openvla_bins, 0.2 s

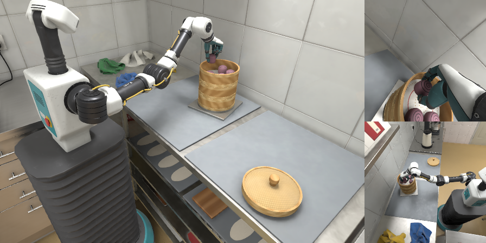R 154 -337 1303, 5 78 63, 63 -51 59, 34, tips 15 22 124, 24 71 125, 6 71 125, -10 42 59, -22 41 53. Base. Camera 759, 1 -82 -58

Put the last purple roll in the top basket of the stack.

128 128 129 128 128 128 52 128 128 128 128 128 128 128 128 128 128 128 128 128 128 128 128 128 128
